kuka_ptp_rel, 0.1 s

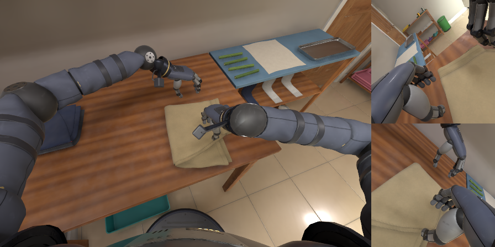R joints 58 44 -75 135 32 -86 67, 426 -88 106, 4 0 -100, 95 30 3, 53, tips 15 14 124, 21 82 125, 4 83 125, -12 84 121, -27 85 109. L joints 76 24 -85 73 106 -44 -40, 607 -18 102, 5 -18 -98, -24 95 -19, 54, tips 15 -14 125, 21 -83 126, 4 -83 126, -13 -83 122, -28 -85 109. Torso joints 658. Base. Camera 122 -1 578, 57 -1 -82, -1 -100 0

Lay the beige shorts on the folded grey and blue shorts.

R: PTP_REL {A1 -0.51, A2 -2.75, A3 -0.65, A4 0.28, A5 -2.69, A6 -4.39, A7 3.61}
R: GRIP(54.9)
R: SET_ring({ring_x 0.1, ring_y -2.0, ring_z 0.0})
L: PTP_REL {A1 -0.20, A2 1.20, A3 0.13, A4 1.25, A5 -0.13, A6 -0.01, A7 0.07}
L: SET_thumb({thumb_x 0.1, thumb_y -2.3, thumb_z -1.0})
L: SET_ring({ring_x 0.1, ring_y 1.6, ring_z 0.0})
